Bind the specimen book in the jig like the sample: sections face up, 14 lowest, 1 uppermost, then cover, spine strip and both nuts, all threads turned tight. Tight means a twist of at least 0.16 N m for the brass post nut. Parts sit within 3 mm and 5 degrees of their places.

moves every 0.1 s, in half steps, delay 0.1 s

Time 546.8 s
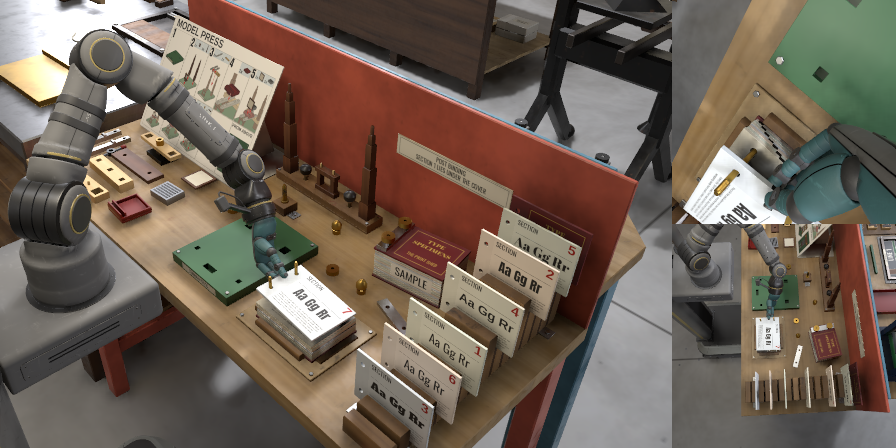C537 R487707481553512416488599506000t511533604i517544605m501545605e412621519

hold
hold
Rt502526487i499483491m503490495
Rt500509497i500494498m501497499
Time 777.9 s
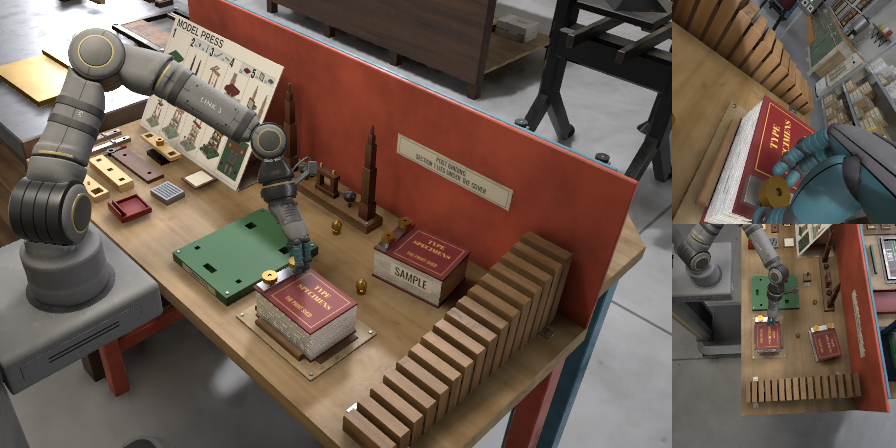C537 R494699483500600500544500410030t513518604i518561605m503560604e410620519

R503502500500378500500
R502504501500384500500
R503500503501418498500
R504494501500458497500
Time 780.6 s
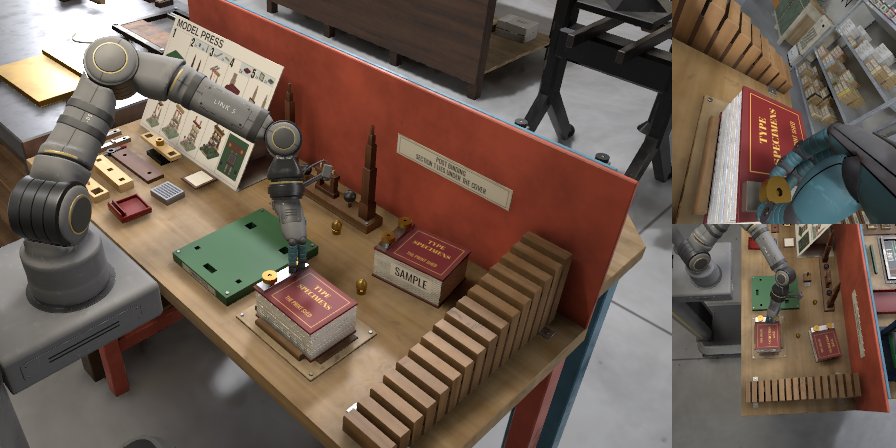C537 R494699483501600500500500400019t512523604i518554605m503554605e415626522

R499500502502628501500
R499500502502628501500
R499500502502630501500
R499500502502630501500
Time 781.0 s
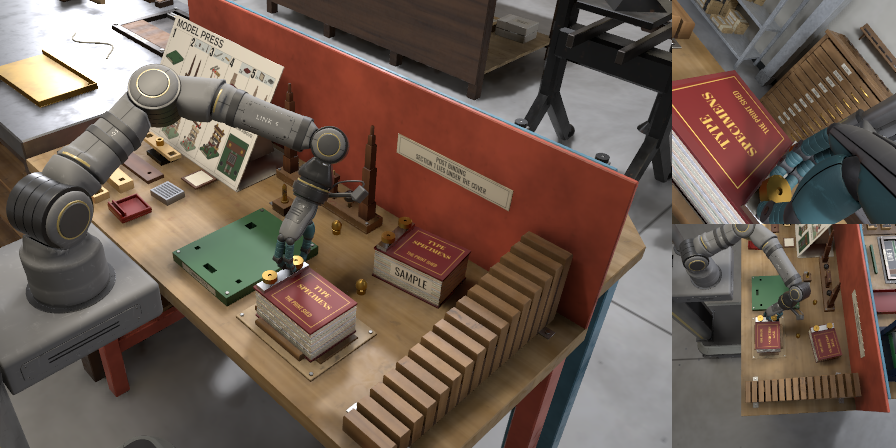C537 R494699483501600500428500431019t513523604i518555605m503555605e433637520

R499498502502612501500
R499498502502570501500
hold
R499498502500506500500
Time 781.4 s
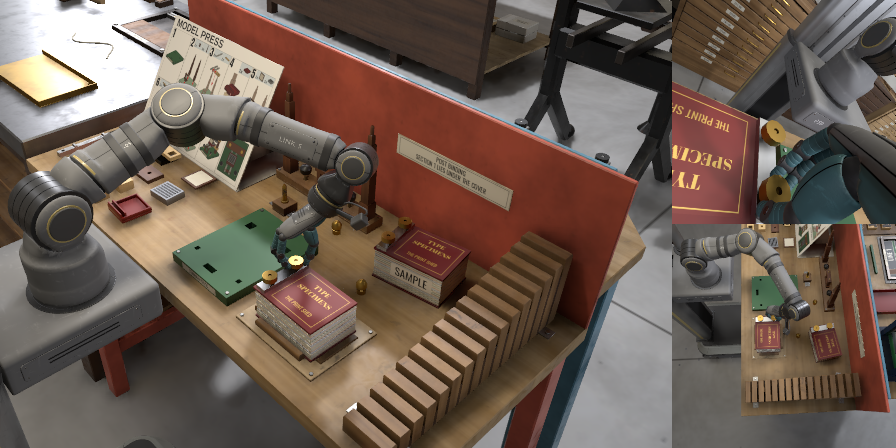C537 R493699483500600500401500484019t513523604i518555605m503555605e444642511

hold
hold
R502500501500490500500t501508498i500494498m500496498
R502500501501474498500t500501500i500499500m500499500
R500500500501438498500t500499500i500501500m500501500
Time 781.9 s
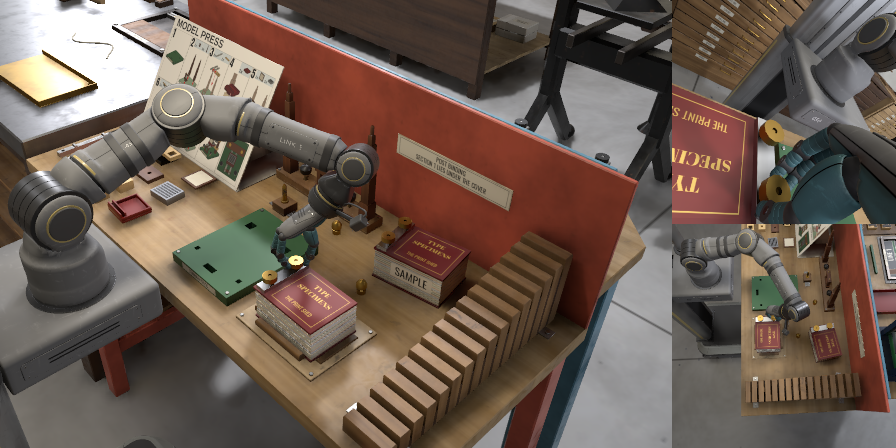C537 R493699483500600500401500485019t513523604i518555605m503554605e445642510

R500500500501404498500t499498500i500501500m500502500
R500500500498380499500t499498500i500502500m500502500e429474558
R500498500498374499500t499498500i500502500m500503500
R501498498497372500500t500497500i500504500m500504500
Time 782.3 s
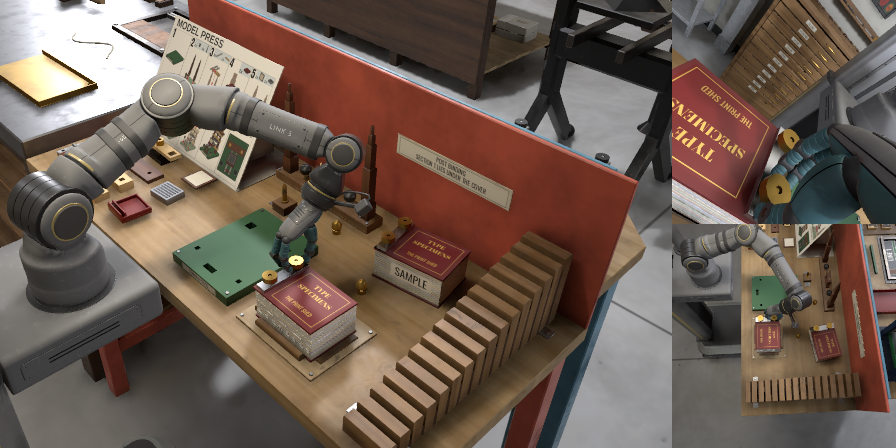C537 R493700483500600501420501440023t513521604i518557605m503556605e437639517

R501498498497372500500
R501498498497372500500m500503500
R500498500500372500500
R500498500500372500500
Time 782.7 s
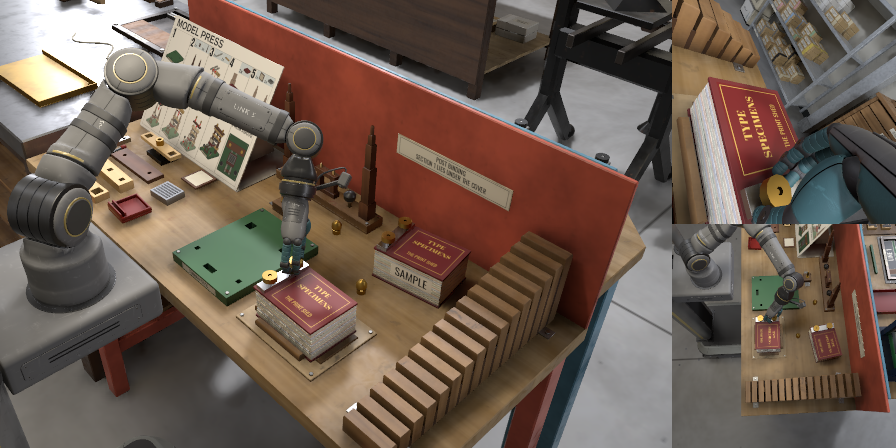C537 R494700483500600501486501401030t513518604i518561605m503560605e421630523

R500500500500372500500
R500500500498374499500t499500500
R500500500498376499500
R500502500500378500500
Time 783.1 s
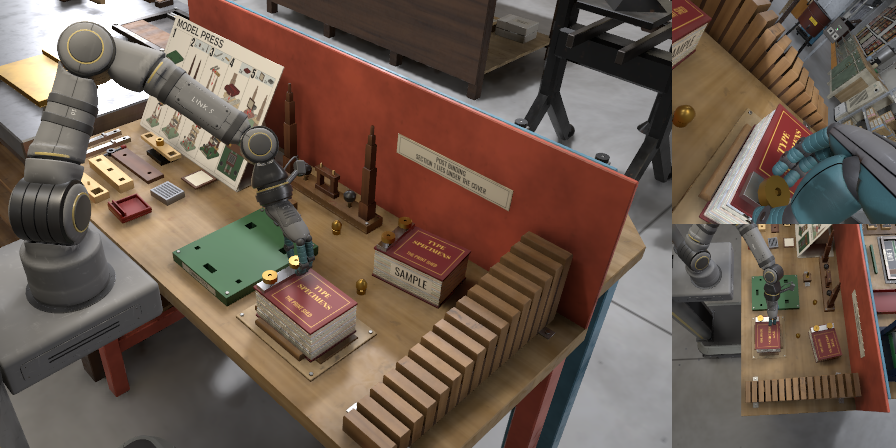C537 R494699483499600501561501421031t513518604i518561605m503561606e408615514

R500504500500384500500
R502500501501418498500
R504494501500458497500
hold
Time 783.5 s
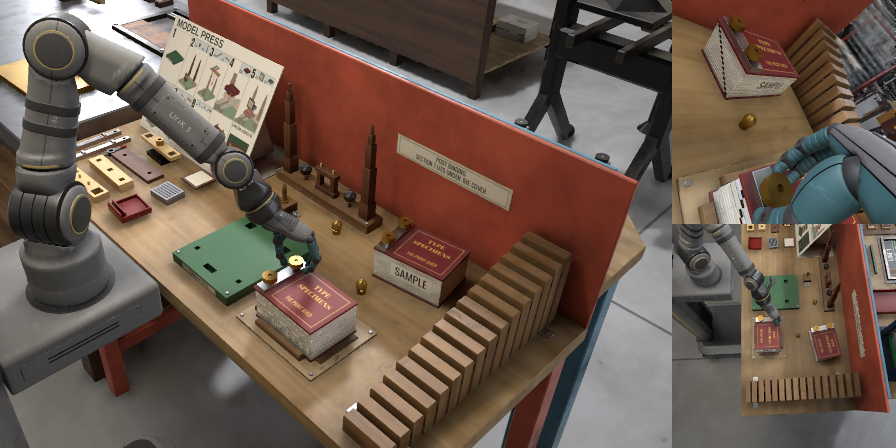C537 R493700483499600500598501478031t512518604i518561605m503561606e407603489

hold
hold
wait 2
Rt500505500i500494500m501494500
hold
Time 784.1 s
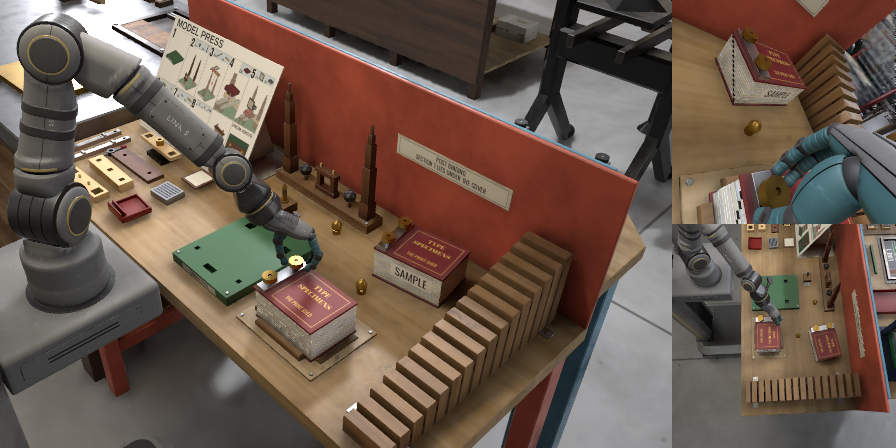C537 R494699484500600500599500484031t512518604i518561605m503561606e407602486

Ri500494500m500494500
Rt500501500i500499500m500499500
Rt501506499i499496499m500499499
Rt501511497i499493497m500497498
Rt501515496i499491497m500496498
hold
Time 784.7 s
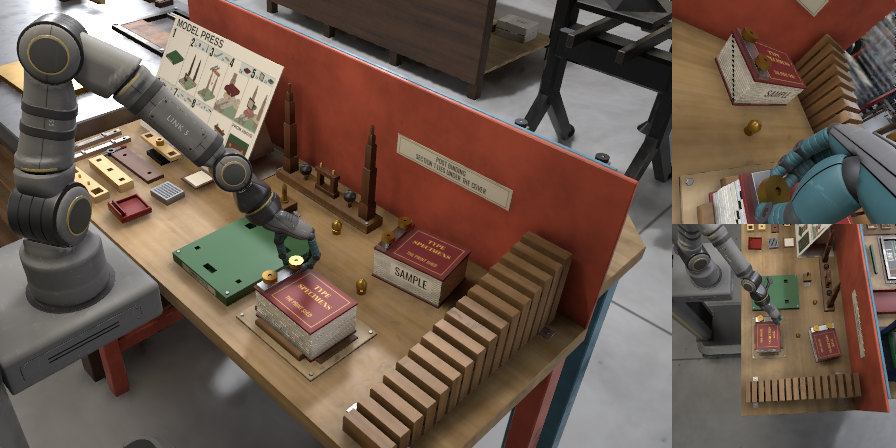C537 R494699484500600500599500483019t513523604i517555605m503555605e407602486

R500502500502520501500t501514496i500490497m500496499
R501502498502560501500
R503500500500598500500
R503498500498620499500e498574655
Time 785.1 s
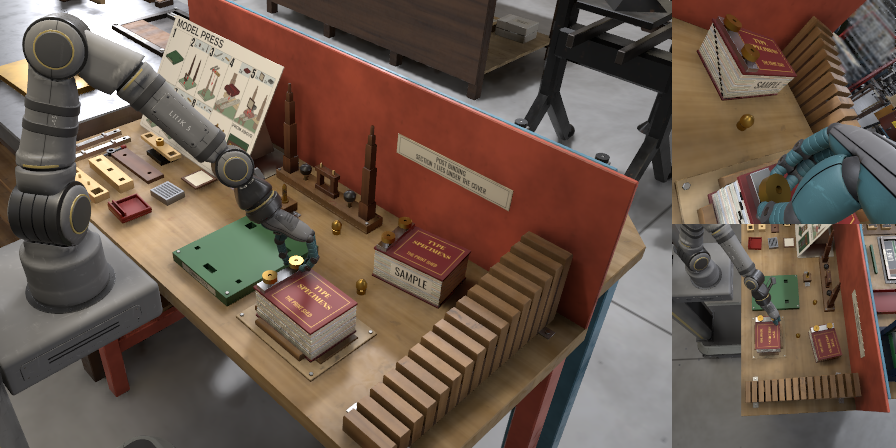C537 R493700483499600501593501463018t512523604i518555605m503554604e407604492

R503498500498628499500
R501498498498630499500
R501500498499630502500
R501500498499630502500
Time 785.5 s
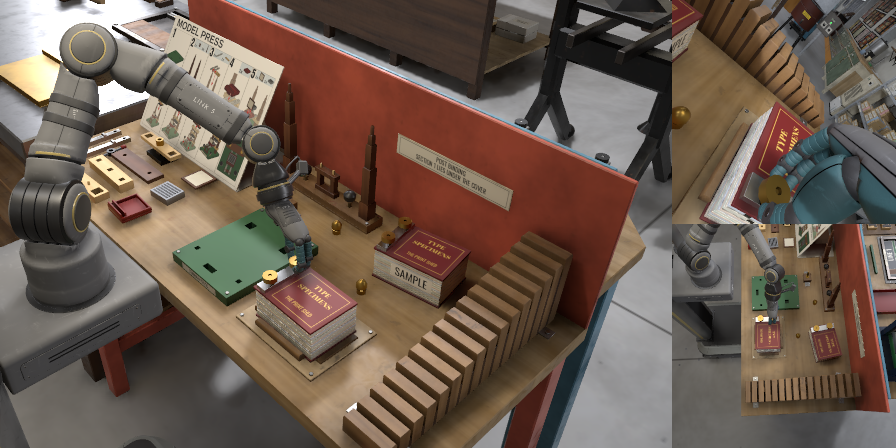C537 R494699484500600500530500405019t511523604i518555605m503554605e412622520

R500500500500630500500t504514496i499491498
R498498499500630500500
R498500499502628501500
R500500497502628501500
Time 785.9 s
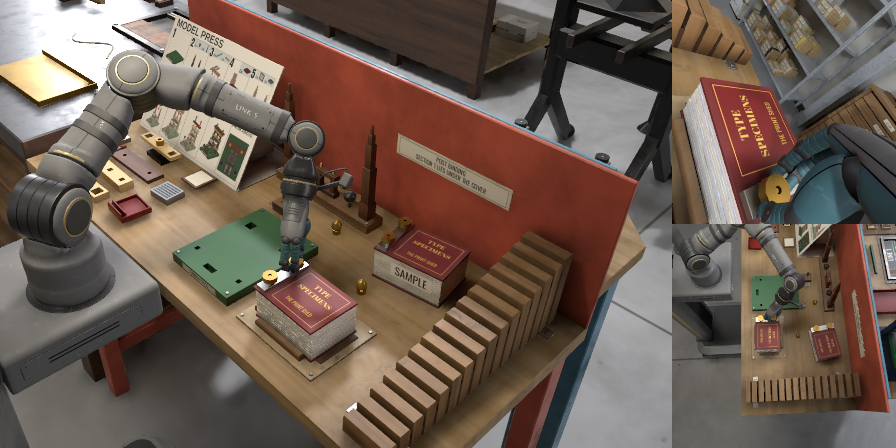C537 R494700484501600500461500408019t512523604i518555605m503554605e424632523

R500500500502628501500
R500500500502630501500
R500498500502614501500
R498498499502572501500
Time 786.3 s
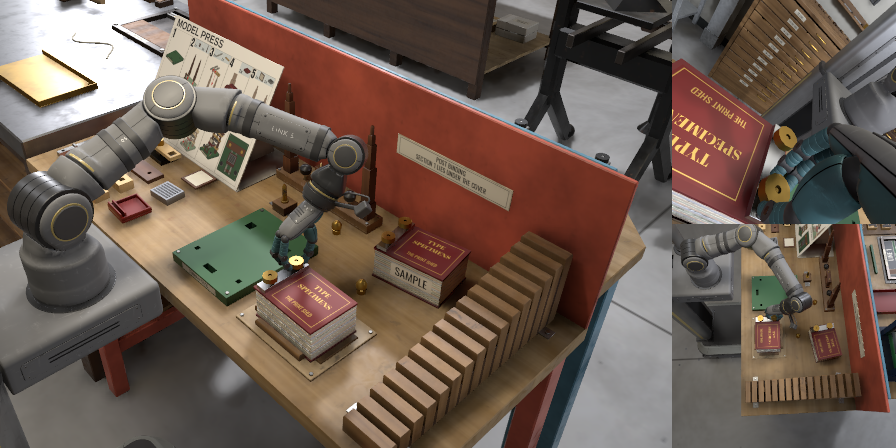C537 R494700484501600500407500464018t513523604i518555605m503554605e440640515

hold
hold
hold
R500500500500490500500t501508498i500494498m500498499
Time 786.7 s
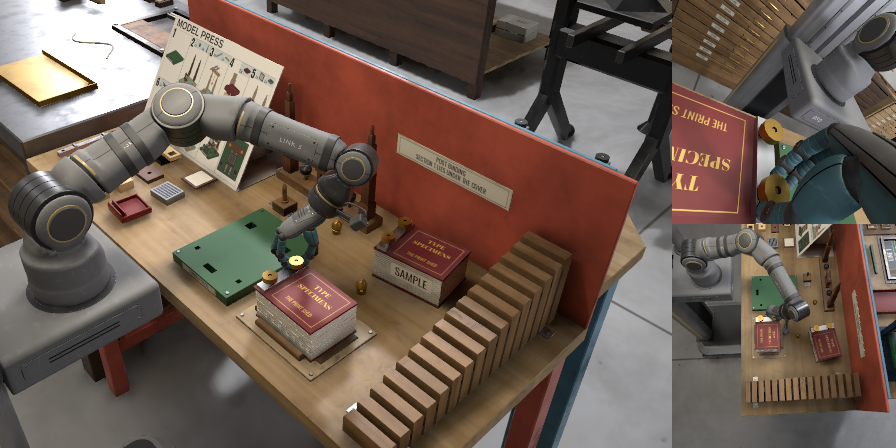C537 R493700484500600500401500486018t513523604i518555605m503554605e444641510

R500500500500476500500t500501500i500499500m500499500
R500500500500454500500t500499500i500501500m500501500
R500500500500436500500t500499500i500501500m500502500
R501500498500424500500t500498500i500502500m500503500
